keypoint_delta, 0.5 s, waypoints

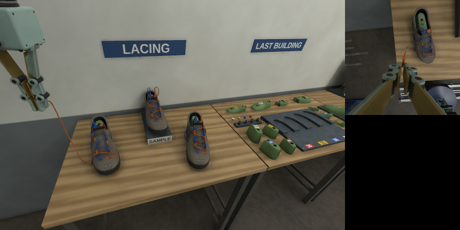R -391 247 407, -6 100 3, 100 5 5, 5. Camera 585, 2 56 83, 100 -3 0

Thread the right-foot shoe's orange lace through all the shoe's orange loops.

R525671472513502490501500501
